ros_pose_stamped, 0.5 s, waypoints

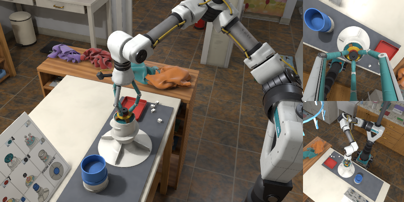R 599 -107 223, 0 0 -100, -14 -99 0, 36, tips 0 -25 200, 21 12 199, -21 12 200. Base. Camera 322 717 979, 15 -76 -63, -97 -23 4
pose: {position: {x: 0.5988, y: -0.1074, z: 0.2226}, orientation: {x: 0.998, y: -0.069, z: -0.001, w: 0.001}}
gripper: {position: 0.0358}
thumb: {thumb_x: 0.0000, thumb_y: -0.0248, thumb_z: 0.1997}
index: {index_x: 0.0209, index_y: 0.0119, index_z: 0.1993}
middle: {middle_x: -0.0208, middle_y: 0.0121, middle_z: 0.1999}
base: {forward: 0.0000, left: 0.0000, turn_left: 0.000}

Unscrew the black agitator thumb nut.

pose: {position: {x: 0.5985, y: -0.1076, z: 0.2228}, orientation: {x: 0.999, y: -0.048, z: -0.001, w: 0.002}}
gripper: {position: 0.0233}
thumb: {thumb_x: 0.0000, thumb_y: -0.0163, thumb_z: 0.1997}
index: {index_x: 0.0139, index_y: 0.0084, index_z: 0.1993}
middle: {middle_x: -0.0158, middle_y: 0.0091, middle_z: 0.1999}
